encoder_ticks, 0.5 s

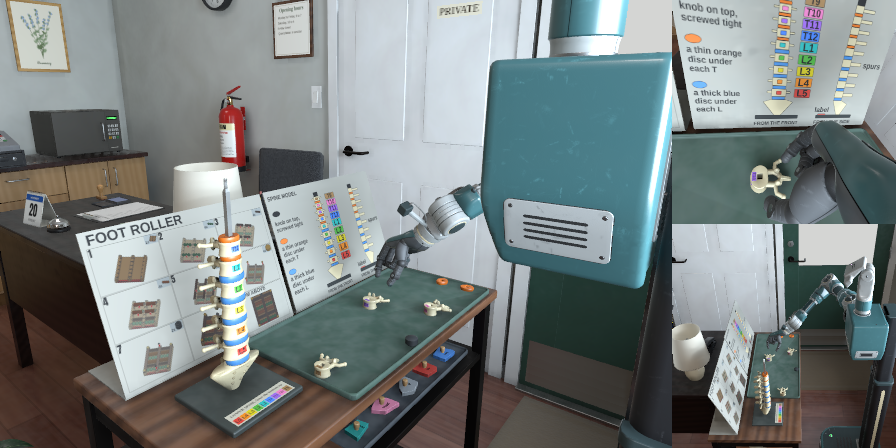R joints 67 77 -105 107 16 -28 116, 507 -316 87, 20 39 -90, 89 -46 0, 27, tips 15 18 124, 15 76 125, 6 43 74, -10 40 66, -22 39 59. Torso joints 741. Base. Camera -90 606 522, 61 -75 -27, -78 -63 -1
2805,2927,857,3268,2234,1727,3367,27,15,18,124,15,76,125,6,43,74,-10,40,66,-22,39,59,741,0,0,2048

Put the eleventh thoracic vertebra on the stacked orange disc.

2793,2922,860,3255,2224,1734,3379,27,15,18,124,15,77,125,6,43,74,-10,40,65,-21,38,60,741,0,0,2048
